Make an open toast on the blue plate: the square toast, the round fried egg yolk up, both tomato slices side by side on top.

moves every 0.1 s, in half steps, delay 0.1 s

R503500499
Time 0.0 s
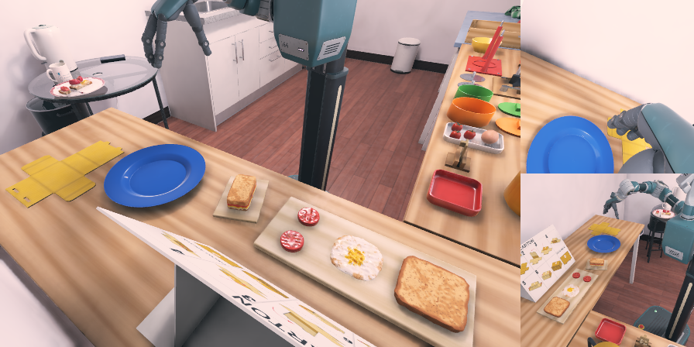C540 R456546406501600500420501440096t515488623i521606624m504606625r487607622l472604602e433512490

hold
Ri501500500r500489501l500498501
Ri502500500m501500500r500458494l502476507
Rm502500500r502436467l506446496
Rm502500500r503448447l507438468
Ri501500500r502475456l504461454
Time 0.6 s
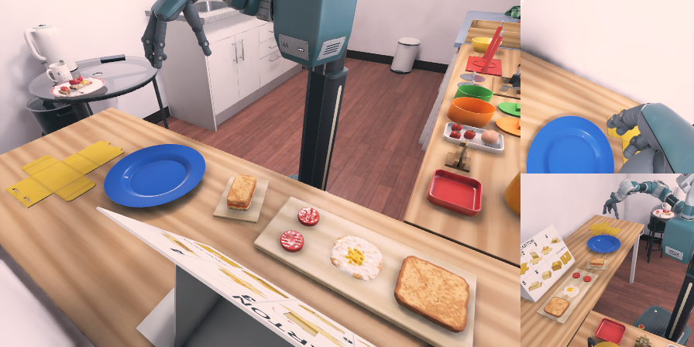C540 R456546406501600500420501440096t515488623i523605624m505606625r488564615l474578609e433512490

Rl502488462
hold
Rr500501495l501501494
Rr500500498l500500498
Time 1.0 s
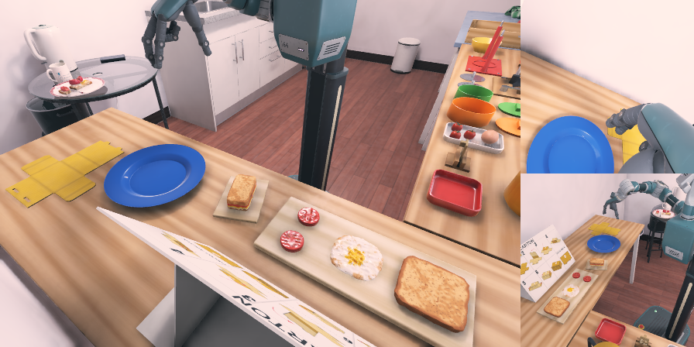C540 R456546406501600500420501440096t515488623i524605624m506606625r490539571l479539562e433512490

R504500500499504497500r500500498
R504504497498508495500r500500498
R505508494496512491500r500500498
R506512492493518487500r500501499
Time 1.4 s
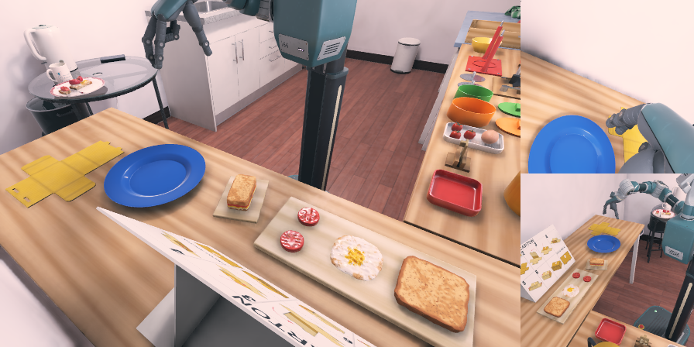C540 R456546406503600499418502442096t515488623i524605624m506606625r490539568l478539560e433512490

R505514489493524483500r500501499e501508494
R505516489492530480500e502508492
R504516487489536477500e500512491
R505520485488540474500e499520488
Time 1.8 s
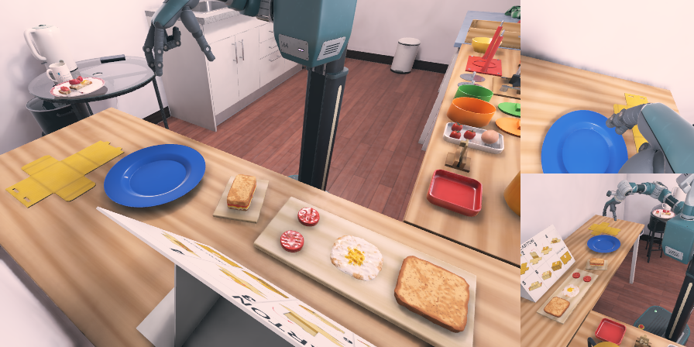C540 R457549403514599493410509457096t515488623i524605624m506606625r490540566l478539560e433514489

R504524484489546472500e502518487
R504528484490552470500e502520487
R502528483488556470500e502520487
R502530483489560468500
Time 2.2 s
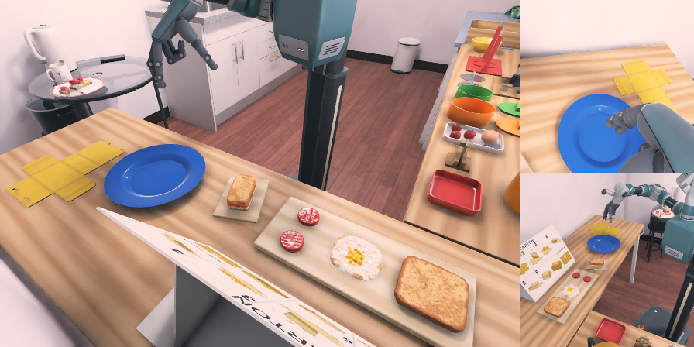C540 R458554400528593478404526487096t515488623i524605624m506606625r490540566l478539560e433518487

R501534485491564469500
R501534485494570468500
R498536486496572469500e504528482
R496540489497576470500e504522488
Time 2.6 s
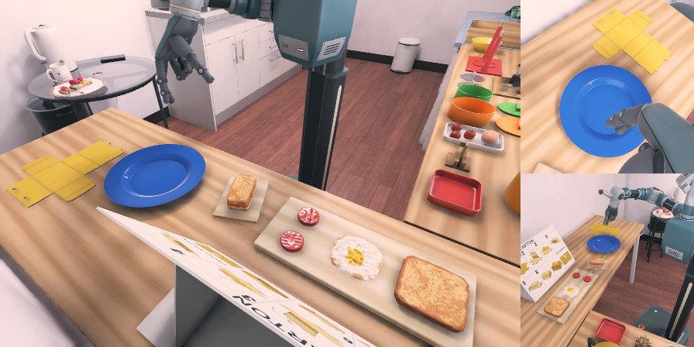C540 R458560395534584457416548527096t515488623i524605624m506606625r490540566l478539560e433524484

R496542494499578470500
R498542495504578470500
R499542497505578471500
R501544503508580475500
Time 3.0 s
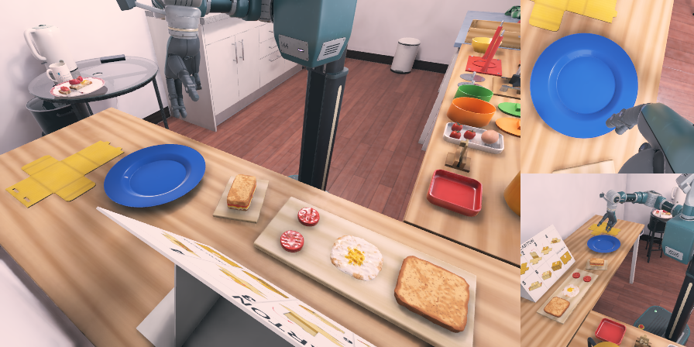C540 R456569393523578441455562564096t515488623i524605624m506606625r490540566l478539560e434529481

R502544505512580477500
R503542508513576479500
R506542510514574480500
R507540513518572482500
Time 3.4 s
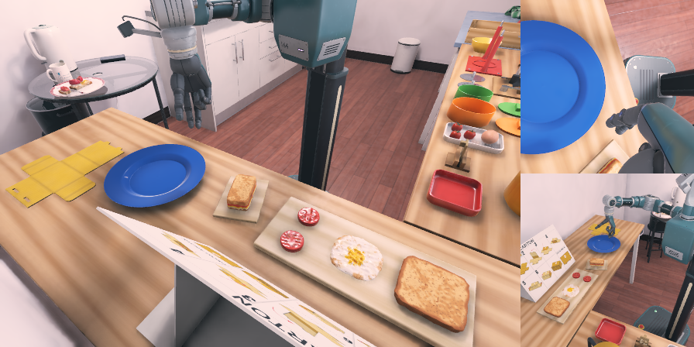C540 R455578394501580440508560580096t515488623i524605624m506606625r490540566l478539560e436536478

R511538514519570485500
R513534513518564487500
R513532513520560487500
R513528513519556489500
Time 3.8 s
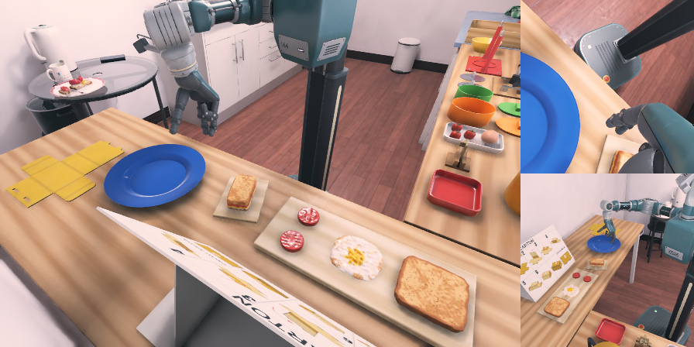C540 R456587397484588455554546571096t515488623i524605624m506606625r490540566l478539560e437541476

R513526513518550491500
R514520512517544493500
R515516510517538493500
R513514509514532494500
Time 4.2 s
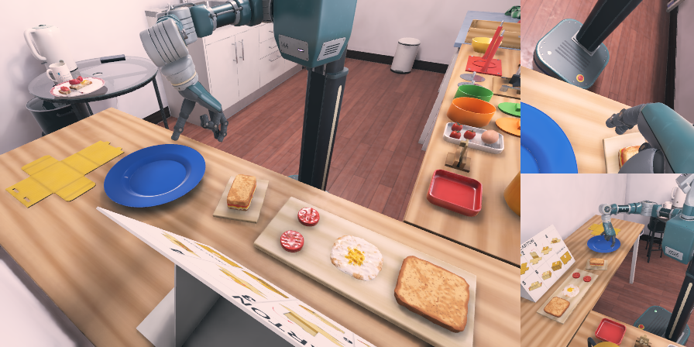C540 R458592401477594475580533551096t515488623i524605624m506606625r490540566l478539560e438545475

R510512507513526496500
R508508506510520498500
R507506504505512498500
R505504503503506499500
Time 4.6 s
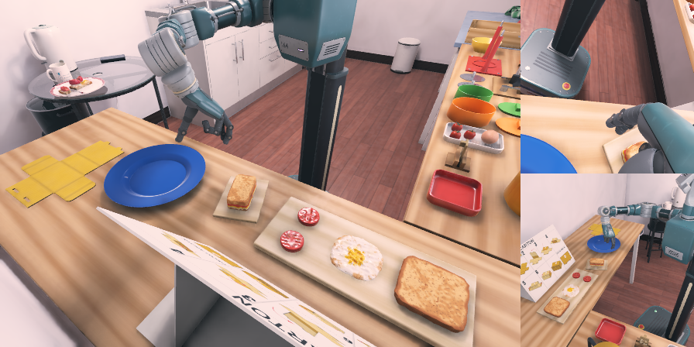C540 R460595403477597489589525537096t515488623i524605624m506606625r490540566l478539560e439547474

hold
hold
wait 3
R504498500
hold
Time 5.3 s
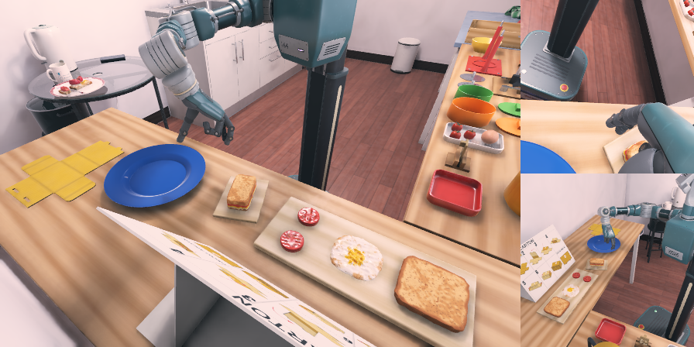C540 R461596403477597491590525535096t515488623i524605624m506606625r490540566l478539560e439547474

hold
hold
B500501502
B502507509
B504517521
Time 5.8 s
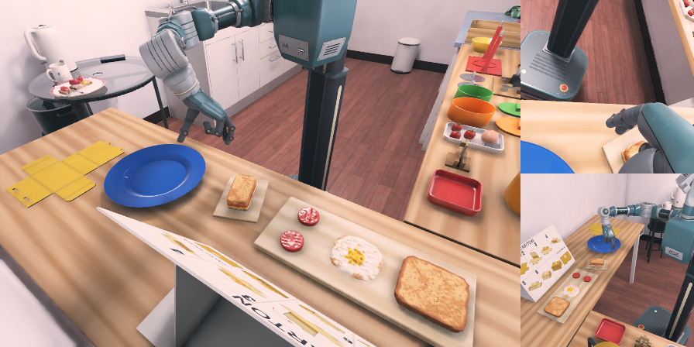C540 R461596403477597491590525535096t515488623i524605624m506606625r490540566l478539560e440547474

B506530536
B507540549
B509549560
B510555568
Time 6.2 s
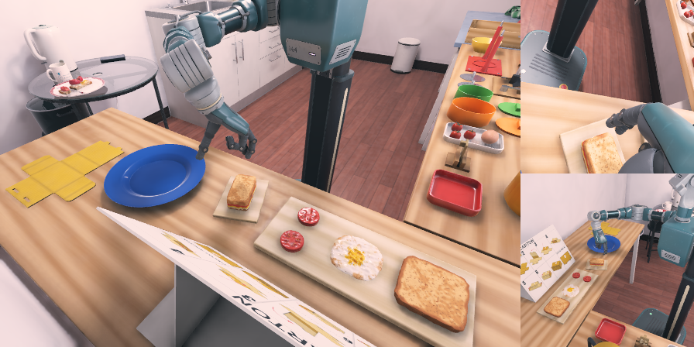C540 R479596382478597489586524545096t515488623i524605624m506606625r490540566l478539560e448547454

B510560574
B510562576
R503498504 B510562577
B509560575
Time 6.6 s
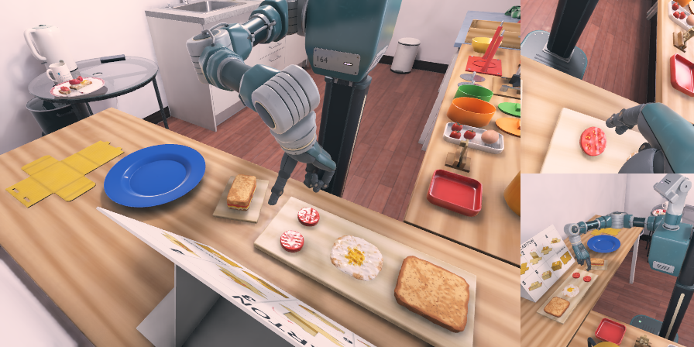C540 R519596348481597484574525563096t515488623i524605624m506606625r490540566l478539560e472547413

B509557570
B508551562
B508543553
B506533542
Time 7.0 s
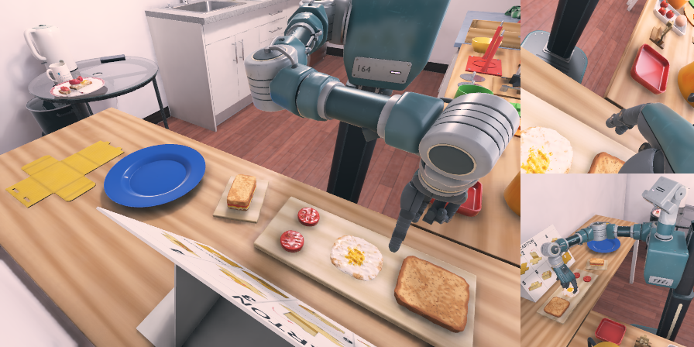C540 R562596326484597481560525576096t515488623i524605624m506606625r490540566l478539560e503547380

B505522529
B503511514
hold
hold
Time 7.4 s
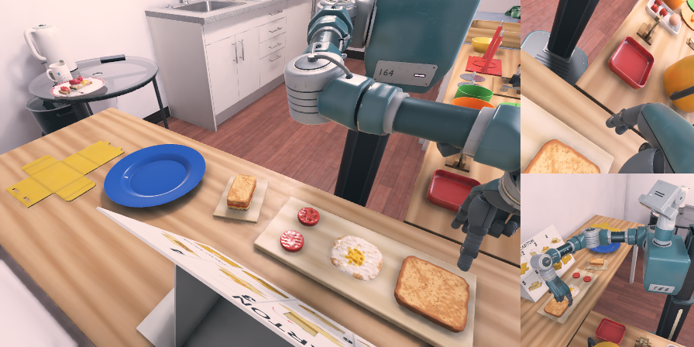C540 R579596321486597480554525580096t515488623i524605624m506606625r490540566l478539560e520547367

hold
hold
hold
R504524502t500503501i500494501m500497500 B500500500
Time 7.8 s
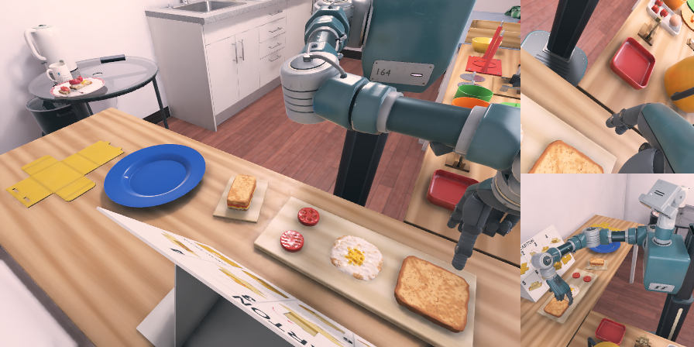C540 R577596321486597480555525580096t515488623i524605624m506606625r490540566l478539560e519547367

R505550503t500509501i500488501m500491500
R507570504500498500500t500512501i500486501m500488500
R508570502t500511500i500488500m500488500
R508560502t500511500i500489500m500488500
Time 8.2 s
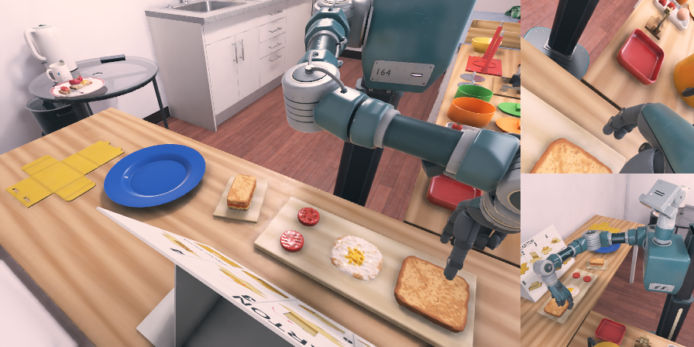C540 R578607321486597480554524581082t515498624i524592626m506596625r490540566l478539560e520552367

R506542501t500513500i500489500m500488500
R504522502t500513500i500496500m500488500
Rt500505500i500495500m500495500
Rt500504500m500495500
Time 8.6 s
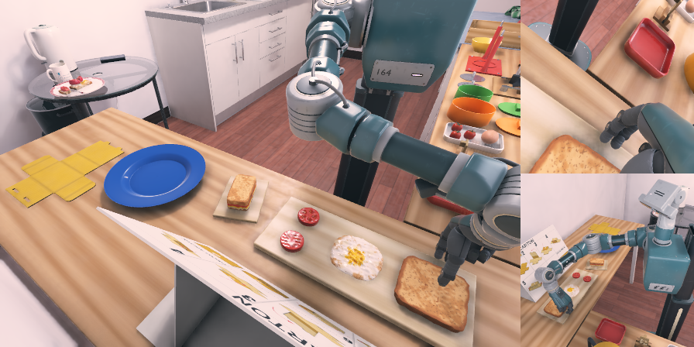C540 R579614321486597480554524581055t515512624i524582626m506582625r490540566l478539560e522556368

Rt500502500m500498500
Rt500501500
R500502500t500506499i500496499m500497499
R497506501t500501500i500500499m500499500
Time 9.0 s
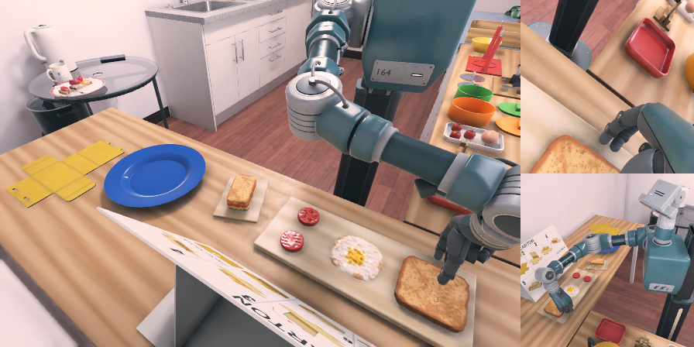C540 R579614321486597480554524581050t515514624i524579626m506579625r490540566l478539560e522556368

R497508501i500501500
R497508501
R497508501m500501500
R499508502
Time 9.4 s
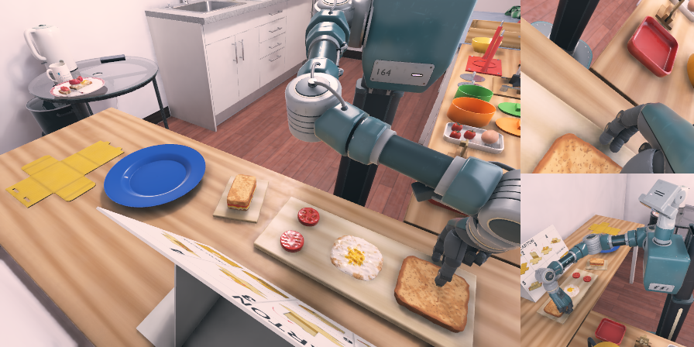C540 R578616321486597480554524581049t515515624i524579625m506578625r490540566l478539560e521557368

R501508503
R502508501
R502500501
hold
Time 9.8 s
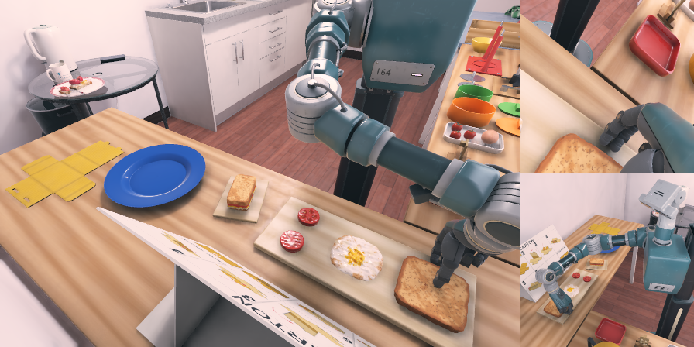C540 R578617321487597480554524581048t515515624i524578625m506579625r490540566l478539560e521558368

hold
hold
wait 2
R497500496507500495500i500501500
R493502492517500488500
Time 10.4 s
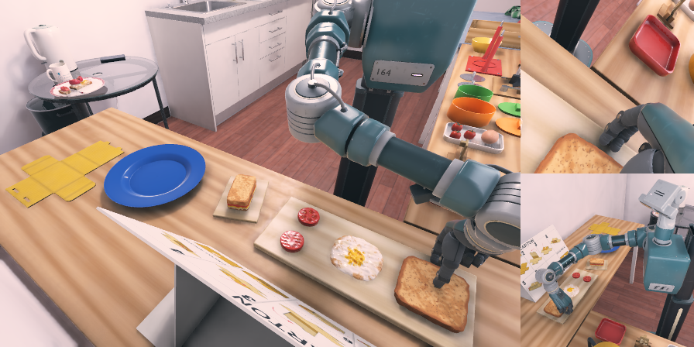C540 R578617321487597480554524581049t515515624i524578625m506579625r490540566l478539560e521558368

R492502489521500486500e530502490
R496502491521500486500e532492489
R503500504
R513500520504500497500
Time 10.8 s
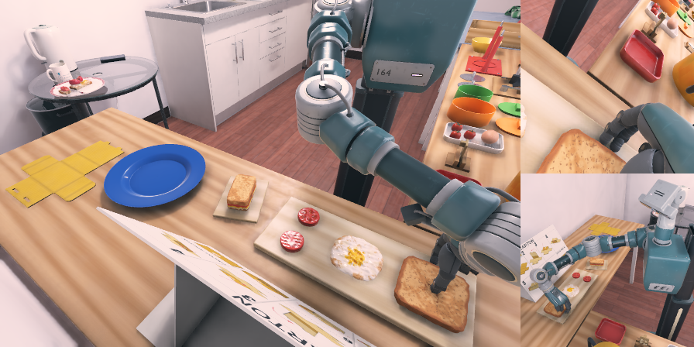C540 R577618320497600495556506583049t515515624i524579625m506579625r490540566l478539560e526558367

R522500536t500499500
R531502545499500502500
R535506551488500510500
R536512554476500517500t500501500
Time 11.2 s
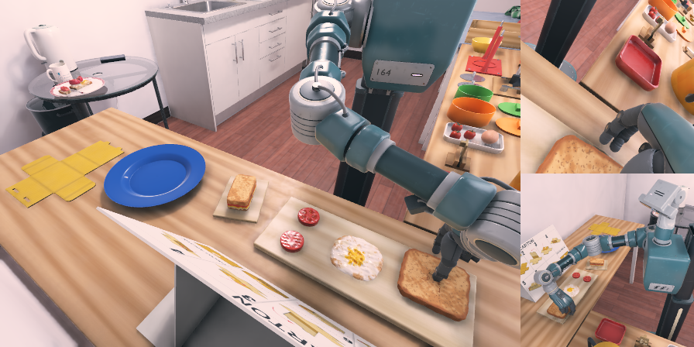C540 R582618327495600494556508583051t515513624i524579625m506579625r490540566l478539560e523559368

R531512549471500517500t500502500
R523510538477500515500
R513504520487500509500
Rt500503500
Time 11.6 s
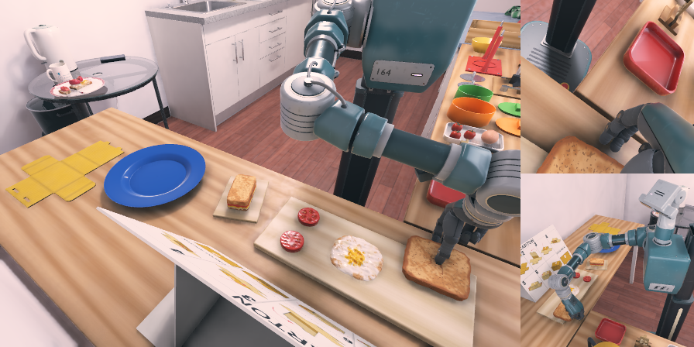C540 R587620335484596475553529579051t515513624i524579625m506579625r490540566l478539560e518557369

hold
Rt500503500
R500502500499500502500t500504500i500497500m500497500
R498502495489500508500t500509500i500492500m500492500
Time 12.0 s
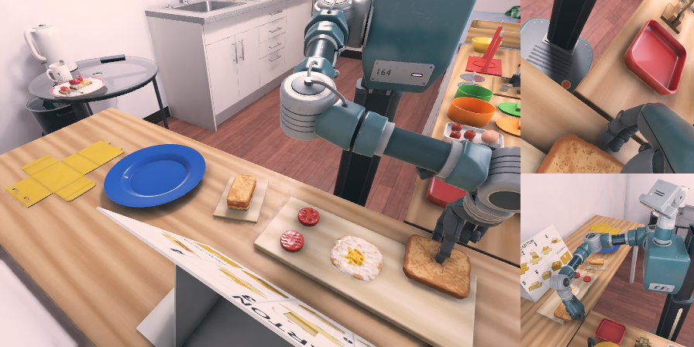C540 R587620335483595475553530579050t515514624i524579625m506579625r490540566l478539560e518557369

R494502490479500514500t500512500i500488500m500488500
R494502490479500514500t500512500i500488500m500488500
R495500493483500512500t500511500i500488500m500488500
R498502495487500509500t500511500i500495500m500495500
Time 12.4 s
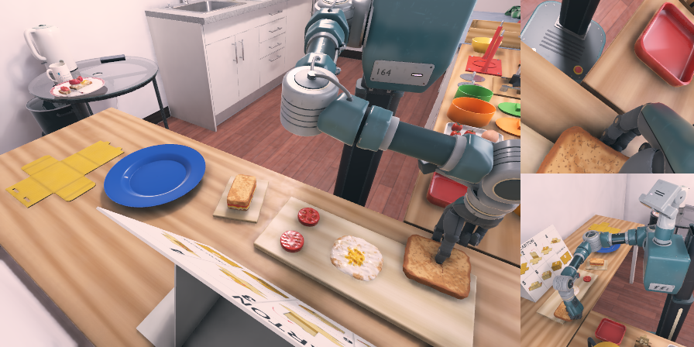C540 R585620332475590463550544575027t515525625i524567626m506566625r490540566l478539560e519554368

R497500496489500508500t500505500i500494500m500495500
R500498500487500509500t500505500i500496500m500496500
R503494504486500511500t501504498i500497499m500497499
R504492504490500506500t501506498i500497499m500497499r500500498l501500498
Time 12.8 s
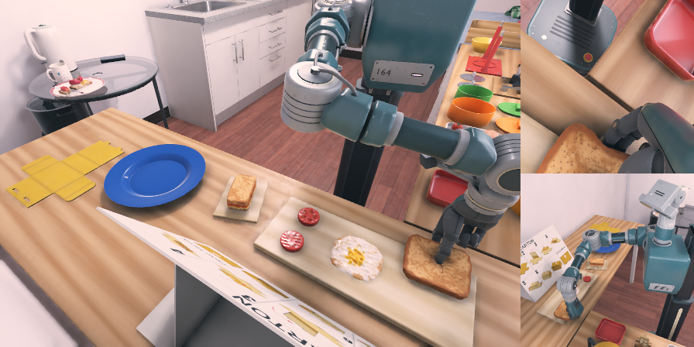C540 R585619331470584455547554570014t515531625i524560626m506560626r490540566l478539560e519552368

R501490503496500503500r500500497
R500488500l501500497
R500484500r500501498
R500482500t500503500m500499500r500501498l500501498
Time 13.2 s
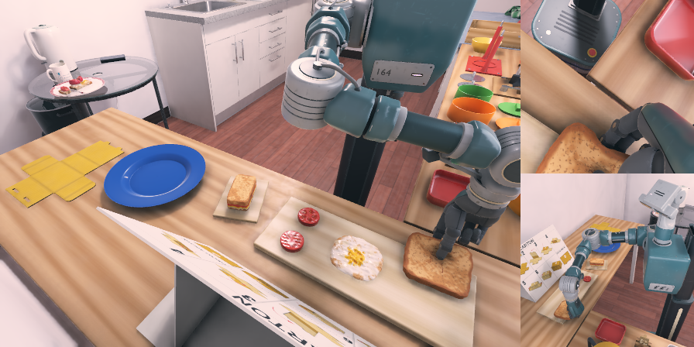C540 R585617331468582452545557568009t515534624i524559625m506558625r490540563l479539557e520550367

R498480499
R499478497
R498474495
R496466491i499498500
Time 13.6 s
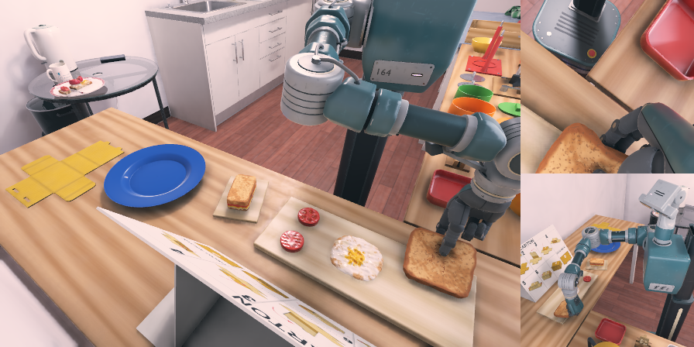C540 R584613331468582453545557568008t515535624i524559625m506558625r490541562l479540556e519548367

R492456489
R489448486m500499500
R487442478t500503499
R482438473
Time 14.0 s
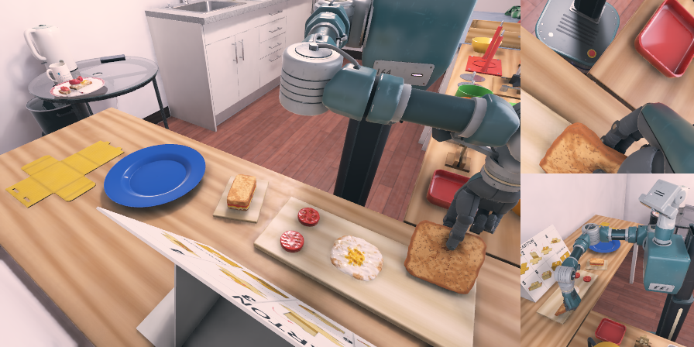C540 R582603328468582452545557568007t515535624i523558625m506558625r490541562l479540556e518543367

R476436472
R463438488t500502500
R447442507500504500500t500501500
R425452525500506500500r500500501l500500501
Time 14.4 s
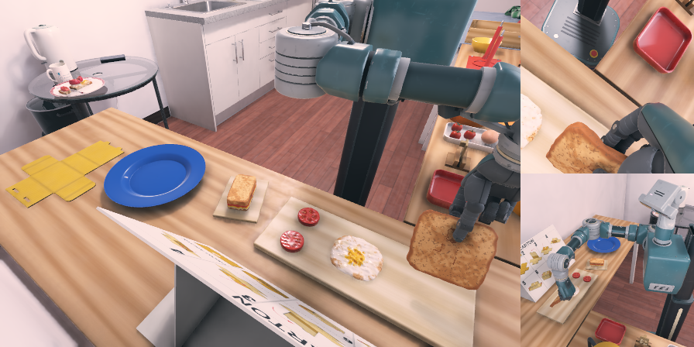C540 R575591323468582453546557568007t515536624i523558625m506558625r490541562l479540556e515537368

R411464536500506500500
R402474540499506502500l500499501
R401478542499506502500t500501500r500499501
R402482543500506500500l501499501
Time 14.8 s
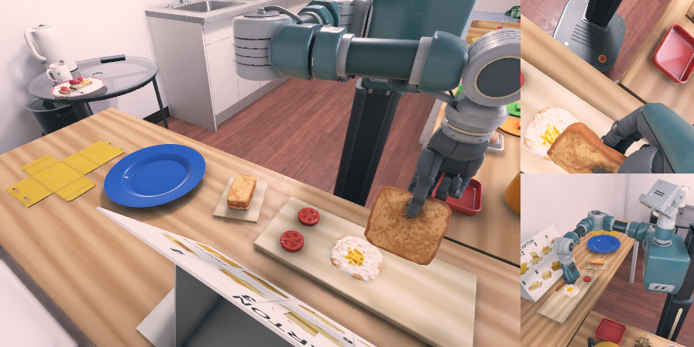C540 R556583330466582453548558566007t515536624i523558625m506558625r490541563l478540557e499533376

R402486543502506501500r500500501
R402490543502506501500r500500501
R402490543500506500500l500500501
R402492543500506500500
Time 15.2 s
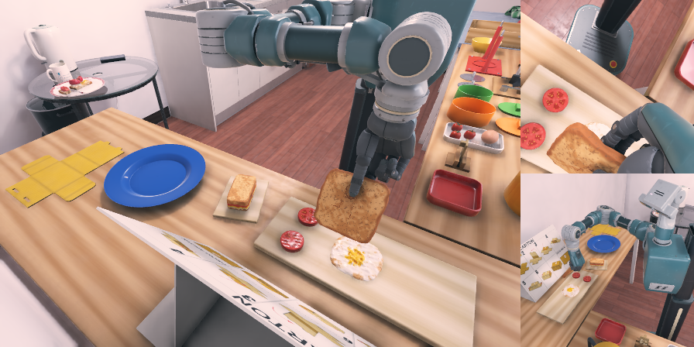C540 R534581339464582455551558564007t515535625i523557625m506558625r490540564l479539558e482532390

R402492543502506501500
R402494543502506501500
R402496545499506502500r500500501e455498589
R402498545499506502500
